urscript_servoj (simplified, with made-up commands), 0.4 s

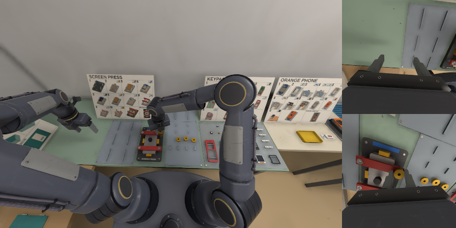R joints -27 50 20 96 -37 57 46, 387 80 62, 0 0 -100, 38 -92 0, 29. L joints 25 6 -10 103 -18 61 -27, 336 456 141, -1 0 -100, 0 -100 0, 82. Torso joints 483. Base. Camera 48 4 666, 62 2 -79, 3 -100 0
right: servoj([-0.4777, 0.8681, 0.3552, 1.6724, -0.6394, 0.9974, 0.8027])
right: rq_move(187)
left: servoj([0.4315, 0.1105, -0.1727, 1.7972, -0.3111, 1.0571, -0.4716])
left: rq_move(64)
set_torso([0.483])
set_base([0.000, 0.000, 0.0000])

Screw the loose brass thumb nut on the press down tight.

right: servoj([-0.4797, 0.8655, 0.3497, 1.6729, -0.6298, 0.9905, 0.8293])
right: rq_move(203)
left: servoj([0.4319, 0.1110, -0.1730, 1.7968, -0.3106, 1.0570, -0.4724])
set_base([0.000, 0.000, 0.0002])
